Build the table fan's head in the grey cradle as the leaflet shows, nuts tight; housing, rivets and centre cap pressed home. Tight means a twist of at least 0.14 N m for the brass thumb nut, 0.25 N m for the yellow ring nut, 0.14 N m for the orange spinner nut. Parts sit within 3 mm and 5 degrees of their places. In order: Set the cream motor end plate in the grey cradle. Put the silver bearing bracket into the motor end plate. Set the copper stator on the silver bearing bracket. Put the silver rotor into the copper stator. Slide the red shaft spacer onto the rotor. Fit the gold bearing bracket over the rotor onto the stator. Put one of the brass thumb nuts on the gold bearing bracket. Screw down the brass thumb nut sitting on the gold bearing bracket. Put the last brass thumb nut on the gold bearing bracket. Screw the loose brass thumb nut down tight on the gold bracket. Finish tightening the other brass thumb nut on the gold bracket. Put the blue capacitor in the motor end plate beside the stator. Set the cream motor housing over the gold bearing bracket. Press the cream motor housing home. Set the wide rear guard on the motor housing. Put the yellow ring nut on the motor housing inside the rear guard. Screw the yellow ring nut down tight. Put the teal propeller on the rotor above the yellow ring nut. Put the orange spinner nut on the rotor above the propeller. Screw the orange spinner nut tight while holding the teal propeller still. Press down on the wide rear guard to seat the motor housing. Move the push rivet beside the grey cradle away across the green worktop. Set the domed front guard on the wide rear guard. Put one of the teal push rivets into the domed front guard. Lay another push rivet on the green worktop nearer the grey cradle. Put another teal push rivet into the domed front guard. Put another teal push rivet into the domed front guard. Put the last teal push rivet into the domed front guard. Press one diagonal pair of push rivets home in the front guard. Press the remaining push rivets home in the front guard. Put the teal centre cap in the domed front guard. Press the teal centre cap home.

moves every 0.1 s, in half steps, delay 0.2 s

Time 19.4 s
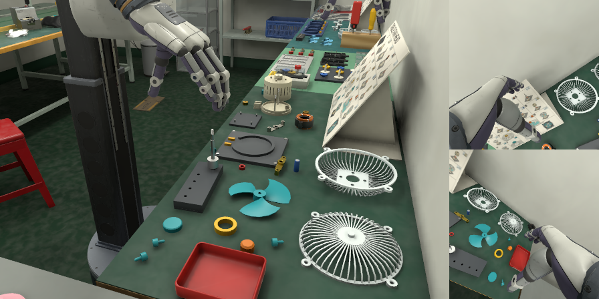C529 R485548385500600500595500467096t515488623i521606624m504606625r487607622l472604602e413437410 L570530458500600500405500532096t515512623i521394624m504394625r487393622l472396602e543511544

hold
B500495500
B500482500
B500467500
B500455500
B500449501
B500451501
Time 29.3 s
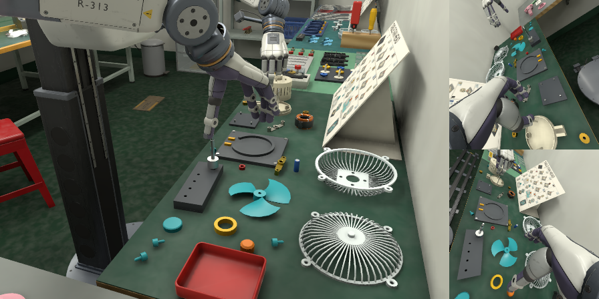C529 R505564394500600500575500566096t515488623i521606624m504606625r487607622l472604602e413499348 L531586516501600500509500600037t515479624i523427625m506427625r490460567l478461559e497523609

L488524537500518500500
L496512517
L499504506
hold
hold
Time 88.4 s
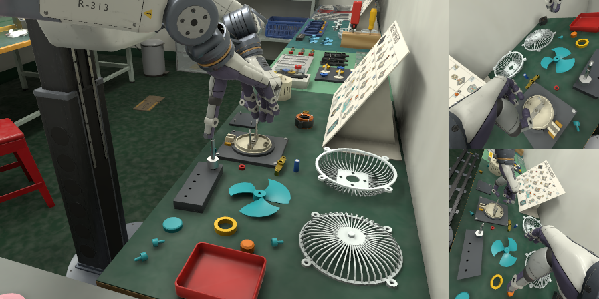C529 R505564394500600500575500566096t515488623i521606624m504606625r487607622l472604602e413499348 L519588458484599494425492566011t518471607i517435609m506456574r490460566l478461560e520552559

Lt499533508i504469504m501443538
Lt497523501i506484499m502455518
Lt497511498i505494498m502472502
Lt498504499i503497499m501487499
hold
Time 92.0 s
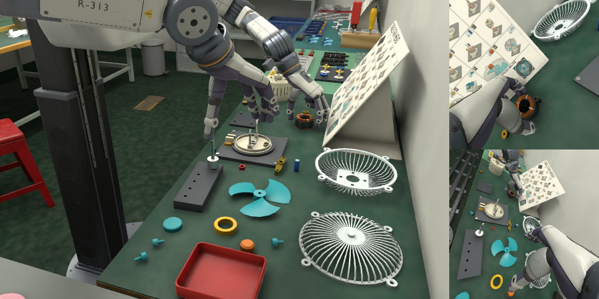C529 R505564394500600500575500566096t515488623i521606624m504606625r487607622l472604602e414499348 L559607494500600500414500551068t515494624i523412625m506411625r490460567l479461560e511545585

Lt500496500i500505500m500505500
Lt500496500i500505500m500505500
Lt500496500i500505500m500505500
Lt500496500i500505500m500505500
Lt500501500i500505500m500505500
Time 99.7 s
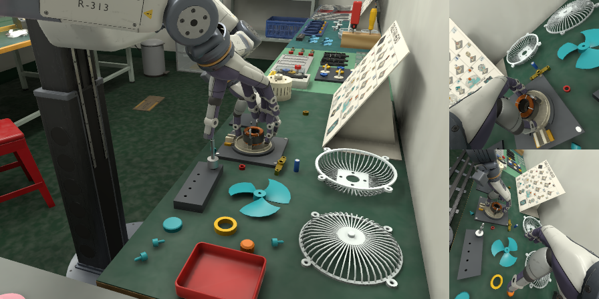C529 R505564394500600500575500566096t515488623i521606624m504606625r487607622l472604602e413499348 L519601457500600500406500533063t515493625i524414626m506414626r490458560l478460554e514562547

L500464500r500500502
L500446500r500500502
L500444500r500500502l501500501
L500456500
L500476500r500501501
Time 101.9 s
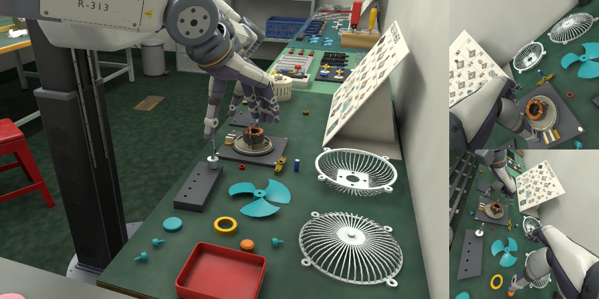C529 R505564394500600500575500566096t515488623i521606624m504606625r487607622l472604602e413499348 L519588457500600500406500533069t515512623i515397625m506457575r490460566l479461560e517559544

L463484453500510500500t501495500i500512500
L452478440502514500500t500494499i500512500
L447476433502516500500t500499498i500512500
L443476429500516500500t500491499i500512500e494490418
L443474427500518500500t500490500i500512500
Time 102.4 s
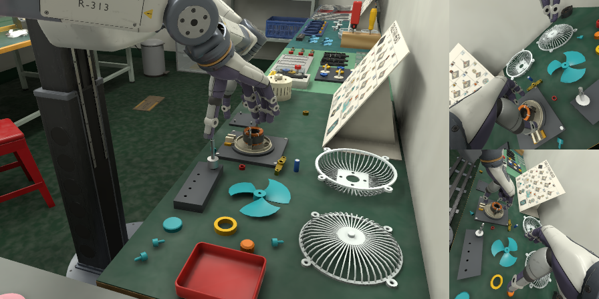C529 R505564394500600500575500566096t515488623i521606624m504606625r487607622l472604602e414499348 L510584447500600500409500541041t515493625i515419625m506456574r490460566l479461560e517559534

L445474433500516500500t500490500i500512500
L448478437500516500500t500490500i500505500e487484429
L459482450500512500500t500490500i500505500e498474444
L472488465500508500500t500489500e504470461
L486494481t500499499i500504499e506480481
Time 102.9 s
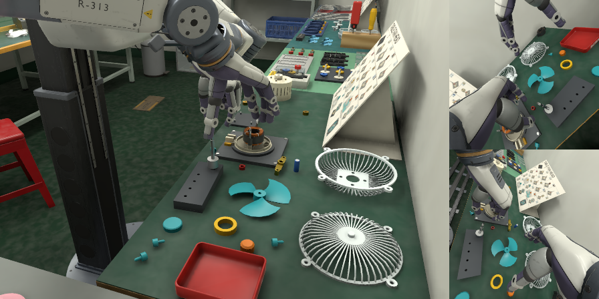C529 R505564394500600500575500566096t515488623i521606624m504606625r487607622l472604602e414499348 L497578429501600501416500553021t515481625i515433626m506456574r490460566l479461560e514556513

L493496495498502500500t500495499i501508498m500500498r500500498l500500499
Lt500498499i500502499m501500500r501500500l500499500
L500500500t500492499i500505499m500500499r500500499l500500499
Lt501489498i501508498m500500497r500500497l501500497
Lt501489497i502510497l501500497
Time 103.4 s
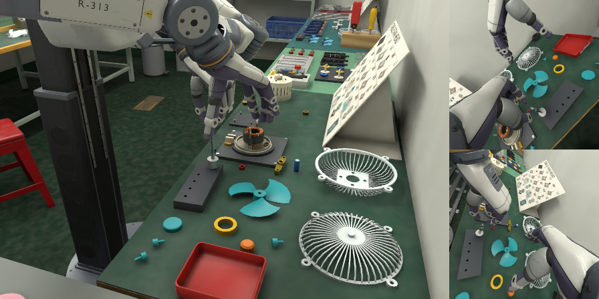C529 R505564394500600500575500566096t515488623i521606624m504606625r487607622l472604602e414499348 L494577426501600500417501556009t515472624i516439624m507456573r490460565l479461559e515552508

L500508500t500502501i500496501m500500501r500500501l500500501e504496502
L500518500500500502500t499507502i498489503m500500502r500500502l500500502e508492503
L502530500i498489503e511490507
L502538500m500500502r500500502l500500501e505498510
L500542500r500500501
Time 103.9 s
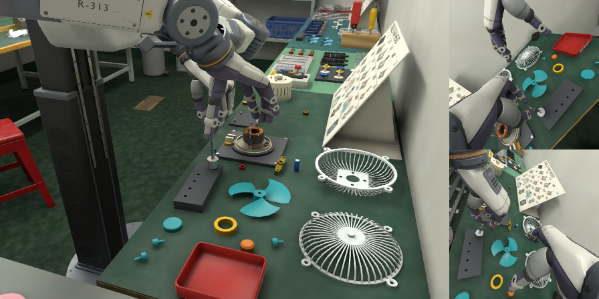C529 R505564394500600500575500566096t515488623i521606624m504606625r487607622l472604602e413499348 L494579426500600500417500556006t515469624i516438625m506456573r490460565l479461559e516551508

L498540500m500500501
L500532500
L500522500
hold
L500504500
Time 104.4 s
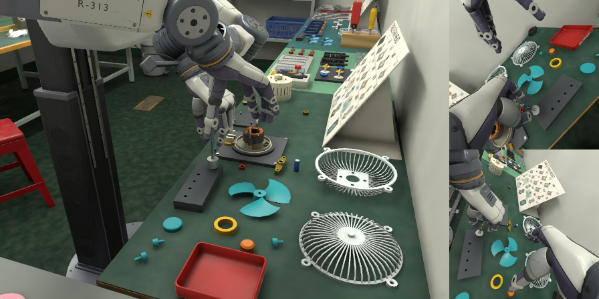C529 R505564394500600500575500566096t515488623i521606624m504606625r487607622l472604602e413499348 L494589426500600500417500556010t515471624i515436625m506456574r490460566l478461559e516553511

Lt500499500i500501500
Lt500496500i500505500
hold
Lt500496500i501505500
Lt500496500i501505500
Li501505500
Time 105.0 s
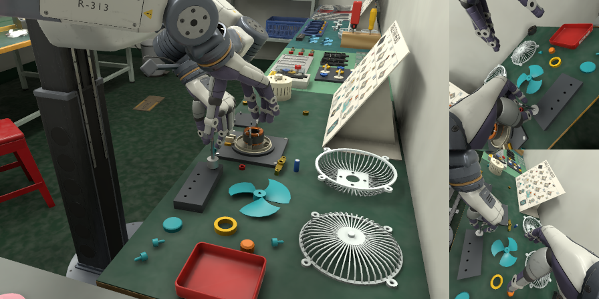C529 R505564394500600500575500566096t515488623i521606624m504606625r487607622l472604602e413499348 L494590426500600500417500556005t515468624i515439626m506456574r490460566l478461559e515554511

Lt500496500i500505500
Lt499496500i500505500
Lt500498499i500503499
Lt500494498i501507497m500500497r500500498l501500498
Lt501492497i502508496r500500497
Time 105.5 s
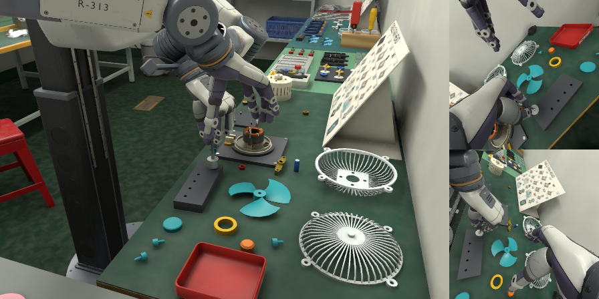C529 R505564394500600500575500566096t515488623i521606624m504606625r487607622l472604602e413499348 L494590426500600500417500556000t515464625i516444626m506456574r490460566l478461559e515553511

Lt501490497i501509497m500500497l501499497
Lm500500497r500500497
Lm500500497r500500497l501500498
Lm500500497l500500498
Lt501493498i501507497m500500497r500500497l500500498
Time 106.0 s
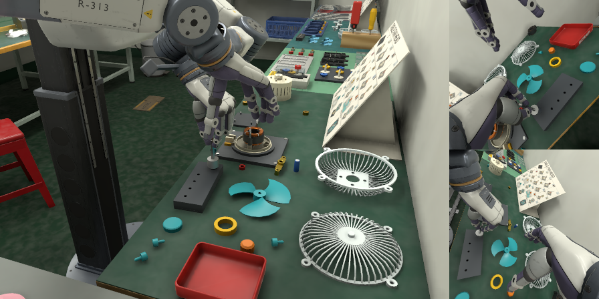C529 R505564394500600500575500566096t515488623i521606624m504606625r487607622l472604602e413499348 L494590426500600500417500556000t515464624i516446626m506456571r490460563l479460556e515554511

Lt501496499i501505498m500500497l500500498
Li501504499r500499499l500499499
Lm500500499r500498500
Lm500500501
hold
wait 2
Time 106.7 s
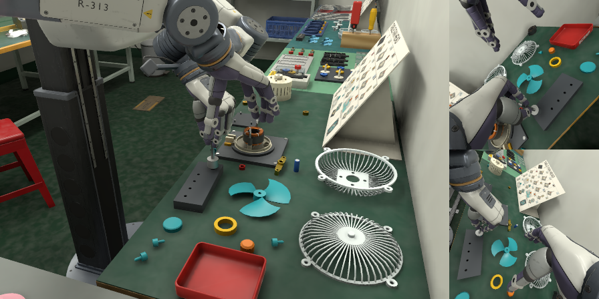C529 R505564394500600500575500566096t515488623i521606624m504606625r487607622l472604602e413499348 L494590426500600500417500556000t515464624i517445626m506456567r490458560l479459554e515553511

hold
hold
Lm500500501r500500501l500500501
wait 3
L500498500
L500494500
L500486500
L500480500
L502472504
L507464509500502500500
L518456522502506500500e526476520
